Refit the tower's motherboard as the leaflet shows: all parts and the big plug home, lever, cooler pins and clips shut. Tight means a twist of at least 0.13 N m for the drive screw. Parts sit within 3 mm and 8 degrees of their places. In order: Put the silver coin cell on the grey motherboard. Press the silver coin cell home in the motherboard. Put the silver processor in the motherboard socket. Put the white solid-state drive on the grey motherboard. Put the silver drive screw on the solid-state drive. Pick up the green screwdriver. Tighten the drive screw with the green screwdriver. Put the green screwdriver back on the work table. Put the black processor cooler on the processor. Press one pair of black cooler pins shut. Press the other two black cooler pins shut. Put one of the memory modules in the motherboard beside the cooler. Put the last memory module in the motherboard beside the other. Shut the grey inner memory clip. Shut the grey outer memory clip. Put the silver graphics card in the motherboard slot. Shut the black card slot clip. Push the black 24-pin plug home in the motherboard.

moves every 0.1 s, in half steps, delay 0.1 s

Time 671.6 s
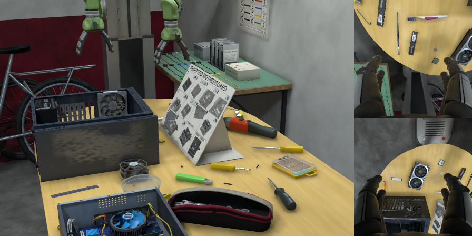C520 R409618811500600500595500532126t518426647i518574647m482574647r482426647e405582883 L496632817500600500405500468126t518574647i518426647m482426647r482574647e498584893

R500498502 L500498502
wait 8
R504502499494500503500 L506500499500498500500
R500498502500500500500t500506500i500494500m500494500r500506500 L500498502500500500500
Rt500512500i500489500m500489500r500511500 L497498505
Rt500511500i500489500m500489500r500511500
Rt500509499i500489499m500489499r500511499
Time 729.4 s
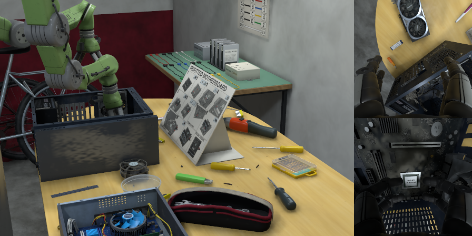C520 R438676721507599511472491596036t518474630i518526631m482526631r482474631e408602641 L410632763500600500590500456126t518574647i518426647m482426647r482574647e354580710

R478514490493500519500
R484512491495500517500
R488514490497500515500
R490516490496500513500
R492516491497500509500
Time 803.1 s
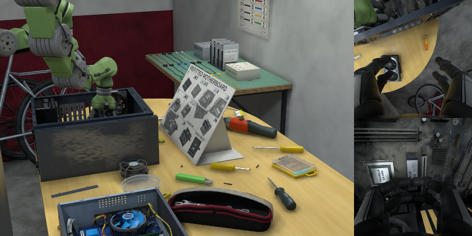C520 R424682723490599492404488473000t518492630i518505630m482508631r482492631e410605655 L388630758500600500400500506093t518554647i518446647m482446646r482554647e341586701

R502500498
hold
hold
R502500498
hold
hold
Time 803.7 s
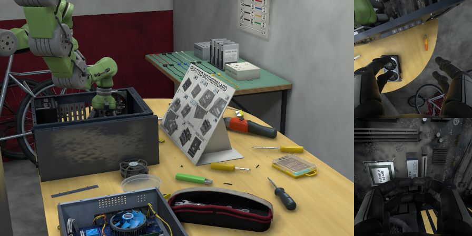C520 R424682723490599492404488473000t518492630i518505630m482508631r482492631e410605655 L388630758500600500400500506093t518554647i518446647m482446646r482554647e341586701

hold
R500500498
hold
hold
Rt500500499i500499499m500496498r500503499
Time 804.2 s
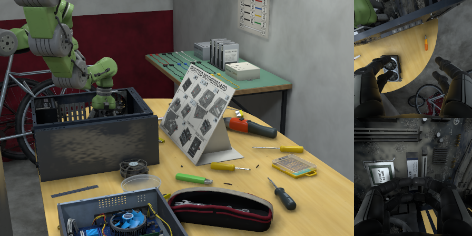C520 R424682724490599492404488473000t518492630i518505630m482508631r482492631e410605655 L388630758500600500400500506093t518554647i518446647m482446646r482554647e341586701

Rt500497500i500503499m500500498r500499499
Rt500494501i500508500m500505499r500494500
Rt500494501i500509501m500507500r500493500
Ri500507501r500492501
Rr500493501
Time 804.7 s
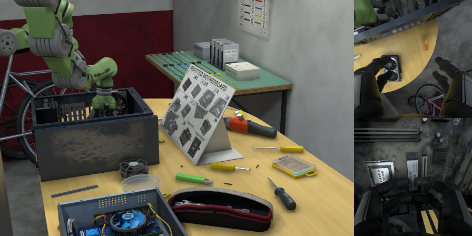C520 R424682723490599492404488473008t518487631i518511630m482512630r482490629e410605655 L388630758500600500400500506093t518554647i518446647m482446646r482554647e341586701

Rr500495501
Rr500496501
hold
Rm500502501r500498501
R500492498r500499501
R500478498r500500501
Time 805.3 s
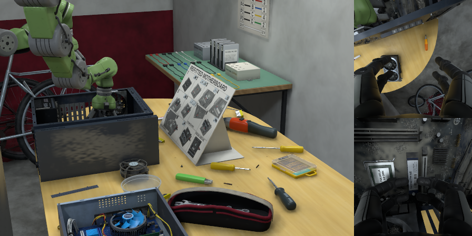C520 R424682724490599492404488473014t518485631i518515631m482514630r482483630e410605655 L388630758500600500400500506093t518554647i518446647m482446646r482554647e341586701

R500474498r500502500
Rm500500499
Rm500499500
hold
hold
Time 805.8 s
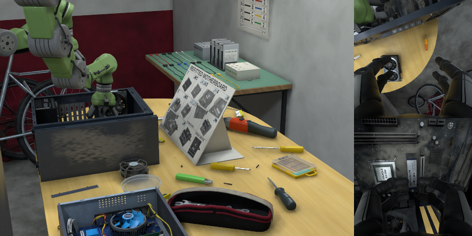C520 R424678723490599492404488473014t518485631i518515631m482515631r482484631e410605655 L388630758500600500400500506093t518554647i518446647m482446646r482554647e341586701

R500498498
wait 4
R498500498
R498504500
R498506500
R500508498
R499508496
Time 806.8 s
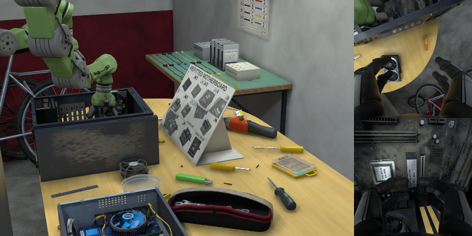C520 R424679724490599492404488473014t518485631i518515631m482515631r482484631e410605655 L388630758500600500400500506093t518554647i518446647m482446646r482554647e341586701

R500508498
R500506498
R500504498
R500502498
R500502498
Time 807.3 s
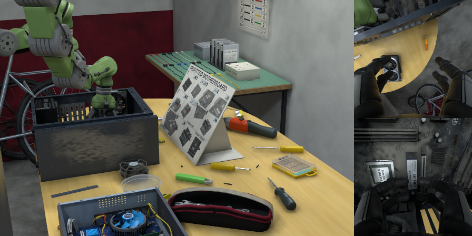C520 R424681724490599492404488473014t518485631i518515631m482515631r482484631e410605655 L388630758500600500400500506093t518554647i518446647m482446646r482554647e341586701

hold
hold
Rm500501500
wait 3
Rr500501500
hold
hold
R500494498t500494500i500506500m500507501r500495500
R500490498t500489500i500511500m500514500r500489500
R500488498t500484501i500516500m500518500r500484500
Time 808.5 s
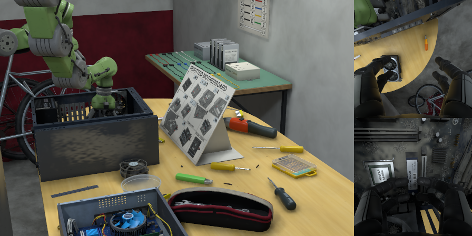C520 R424681724490599492404488473016t518484631i518516631m482516631r482484631e410605655 L388630758500600500400500506093t518554647i518446647m482446646r482554647e341586701

R500486498t500485505i500518507m500518507r500482507
R500484498t500486511i500519514m500517514r500481514
R498484498t500484514i500517514m500515514r500483514
R495486495t500482510i500517509m500516509r500483509
R492490491i500511503r500479504
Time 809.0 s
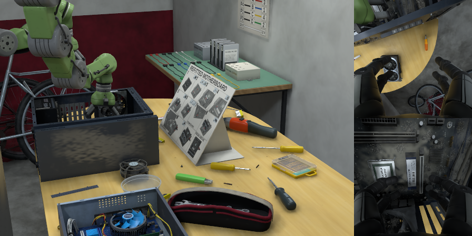C520 R424678724490599492404488473061t518463639i518540641m482541641r482463640e410605655 L388630758500600500400500506093t518554647i518446647m482446646r482554647e341586701

R490492490502500502500r500478502
R490494488r500478500
R487494484t500498500r500489499
R485492486500500502500t500499500r500499499
R483494487502500502500r500506500
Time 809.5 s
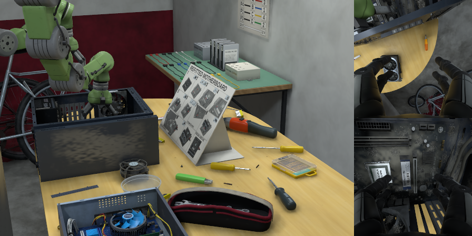C520 R421675721489599493404488473090t518447647i518553646m482553647r482438647e408607650 L388630759500600500400500506093t518554647i518446647m482446646r482554647e341586701

R483494487r500507500
R483496485500502502500r500506500
R485498486r500503500
R485500486502500502500
R486500488
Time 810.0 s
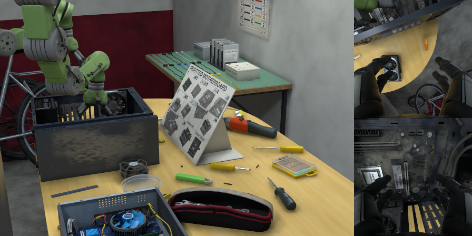C520 R416674718488599494404487474091t518446647i518553646m482553647r482445647e407608646 L388630758500600500400500506093t518554647i518446647m482446646r482554647e341586701

R486502488502500502500
R488500490
R492500491
R495502495
R497504496
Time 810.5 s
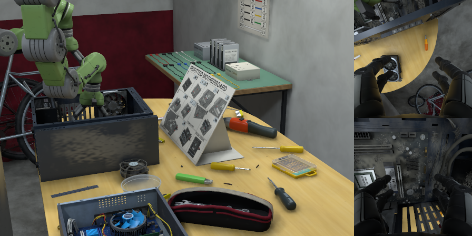C520 R413675715487599496405486473091t518446647i518553646m482553647r482446647e405609642 L388630758500600500400500506093t518554647i518446647m482446646r482554647e341586701

hold
R500502498
R500502498
hold
hold
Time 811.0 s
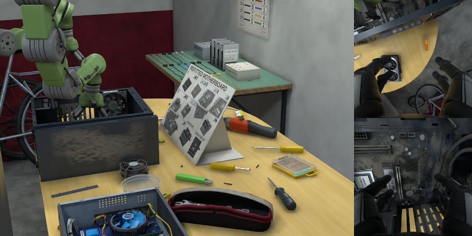C520 R413676715487599496405486473091t518446647i518553646m482553647r482446647e405610642 L388630758500600500400500506093t518554647i518446647m482446646r482554647e341586701

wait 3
R500502498
R500504498
hold
R500502498
hold
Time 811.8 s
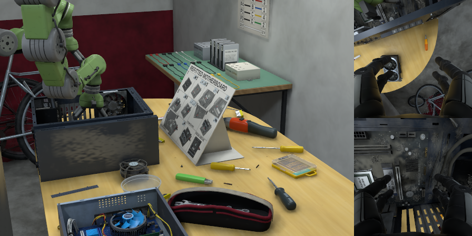C520 R413676715487599496405486473091t518446647i518553646m482553647r482446647e405610642 L388630758500600500400500506093t518554647i518446647m482446646r482554647e341586701

hold
R500500498
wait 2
R502500498
hold
R502500500
hold
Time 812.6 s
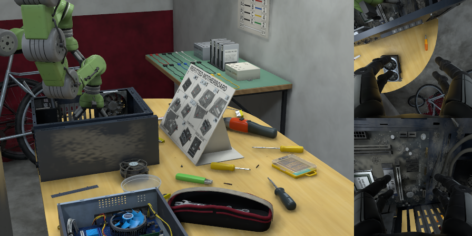C520 R413677715487599496405486473091t518446647i518553646m482553647r482446647e405610642 L388630758500600500400500506093t518554647i518446647m482446646r482554647e341586701

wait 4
R500496498t500494500i500506500m500506500r500493500
R500492498t500488500i500512500m500512500r500486499
R497492496t500486500i500516500m500516499r500483499
R493494497502500498500t500485500i500515500m500515500r500486500
R491496497i500510500
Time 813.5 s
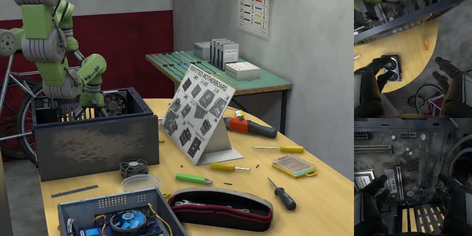C520 R413676715487599496405486473113t518435647i518564647m482564647r482434646e405610642 L388630758500600500400500506093t518554647i518446647m482446646r482554647e341586701

R489498496501500496500m500504500
R489502494501500496500
R489502494501500496500
R489502496501500496500
R489500496503500493500
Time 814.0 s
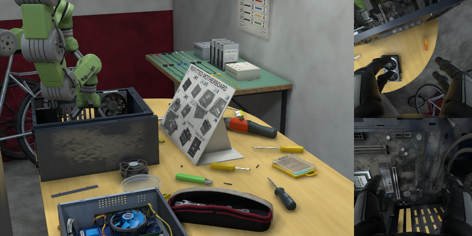C520 R411676715490599497404490473126t518425647i518574647m482573647r482426647e404610640 L388630758500600500400500506093t518554647i518446647m482446646r482554647e341586701

R489502496
R489502496501500496500
R491500495
R495500495502500498500
R497502496
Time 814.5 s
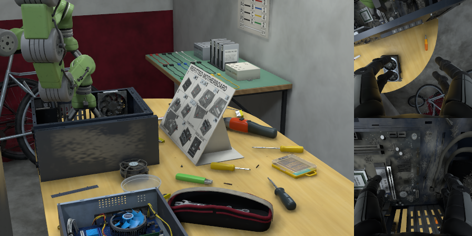C520 R408676714495600499404495473126t518426647i518574647m482574647r482426647e402611638 L388630758500600500400500506093t518554647i518446647m482446646r482554647e341586701

hold
R500502500
hold
hold
hold
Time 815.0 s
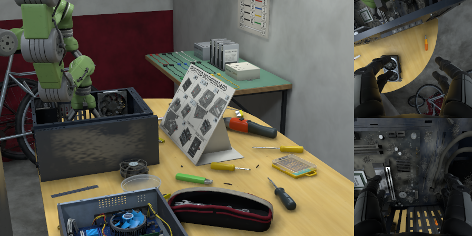C520 R408677714496600499404495473126t518426647i518574647m482574647r482426647e402611638 L388630758500600500400500506093t518554647i518446647m482446646r482554647e341586701

hold
R500500498
R500502498
R500504498
R500504498
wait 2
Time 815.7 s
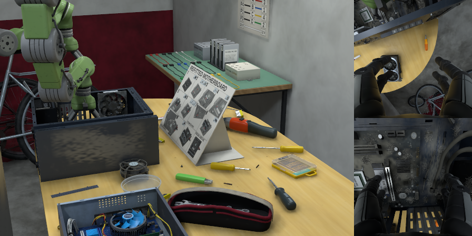C520 R408678714496600499404495473126t518426647i518574647m482574647r482426647e402611638 L388630758500600500400500506093t518554647i518446647m482446646r482554647e341586701

hold
hold
R500500498
hold
hold
R502500498t500501500
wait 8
Rt500500499r500500499
R502502500
hold
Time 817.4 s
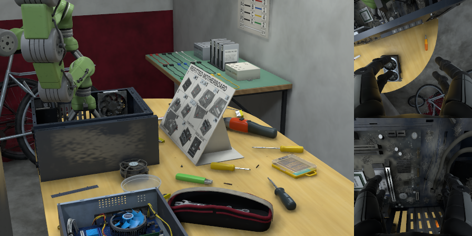C520 R408678714496600499404496473126t518426647i518574647m482574647r482426647e402611638 L388630758500600500400500506093t518554647i518446647m482446646r482554647e341586701

Rr500499500
hold
R502500498t500500501
Rt500500501
hold
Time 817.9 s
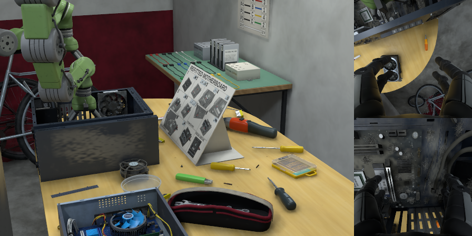C520 R408678714496600499404496473126t518426646i518574647m482574647r482426646e402611638 L388630758500600500400500506093t518554647i518446647m482446646r482554647e341586701

hold
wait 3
R500500498
R498500498t500499500
hold
hold
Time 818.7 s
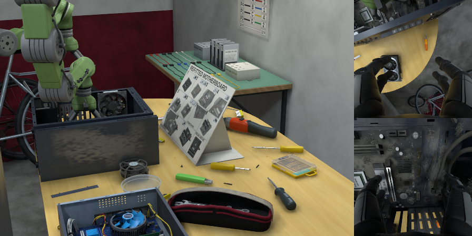C520 R408678714496600499404496473126t518426647i518574647m482574647r482426646e402611638 L388630758500600500400500506093t518554647i518446647m482446646r482554647e341586701

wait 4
Rt500501500r500500501
hold
Rr500501501
Rr500501500
hold
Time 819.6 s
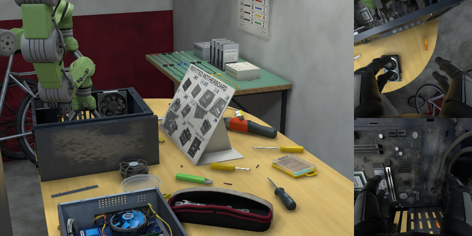C520 R408678714496600499404496473126t518426647i518574647m482574647r482425647e402611638 L388630758500600500400500506093t518554647i518446647m482446646r482554647e341586701

R497500496
hold
Rr500501500
hold
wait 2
Rr500502500
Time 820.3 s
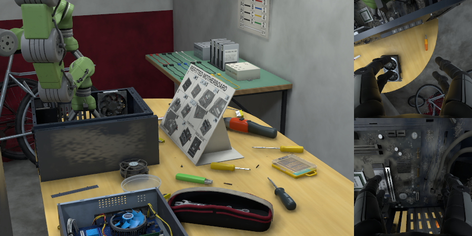C520 R408678714496600499404496473126t518426646i518574647m482574647r482426646e402611638 L388630758500600500400500506093t518554647i518446647m482446646r482554647e341586701

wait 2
R500498498r500501501
R500494498
R500492498r500500501
R500488500
R500480500r500499500
R500472498
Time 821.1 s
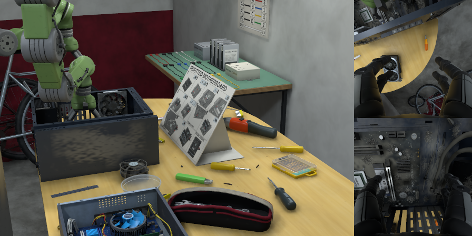C520 R408677714496600499404495473126t518426647i518574647m482574647r482426647e402611637 L388630758500600500400500506093t518554647i518446647m482446646r482554647e341586701

R500464498
R500462498
R500476498
hold
hold
